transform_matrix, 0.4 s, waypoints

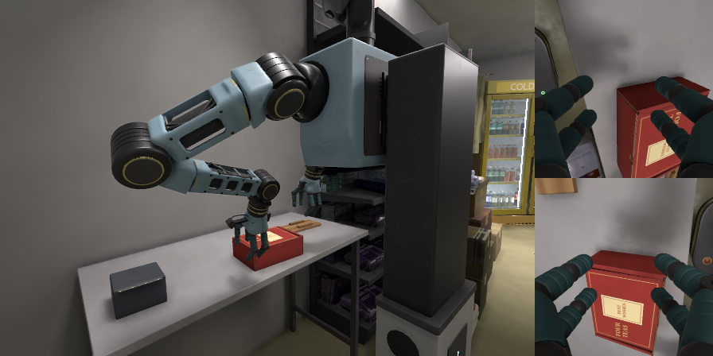R 380 -140 171, 34 -1 -94, -94 3 -34, 54, tips 18 -35 131, 19 35 131, -19 35 131, -19 -35 131. L 317 162 109, 43 -2 -90, 90 -2 43, 54, tips 18 35 131, 19 -35 131, -19 -35 131, -19 35 131. Base. Camera -292 536 398, 80 -59 -11, -60 -80 -3
right matrix: -0.032 -0.940 0.340 0.380 -0.999 0.029 -0.014 -0.140 0.003 -0.340 -0.940 0.171; gripper: 0.054; thumb: 0.018 -0.035 0.131; index: 0.019 0.035 0.131; middle: -0.019 0.035 0.131; ring: -0.019 -0.035 0.131
left matrix: 0.026 0.904 0.426 0.317 1.000 -0.021 -0.016 0.162 -0.005 0.426 -0.905 0.109; gripper: 0.054; thumb: 0.018 0.035 0.131; index: 0.019 -0.035 0.131; middle: -0.019 -0.035 0.131; ring: -0.019 0.035 0.131
base: 0.000 0.000 0.000

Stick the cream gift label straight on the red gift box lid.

done
